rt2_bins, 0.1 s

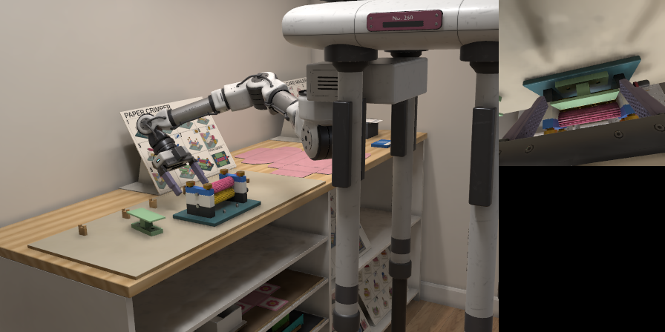R 702 -30 935, -66 0 -75, 1 -100 0, 110. Base. Camera -386 1198 1381, 57 -79 -23, -82 -57 -4

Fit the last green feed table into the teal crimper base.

0 130 128 136 130 109 128 0 128 128 128
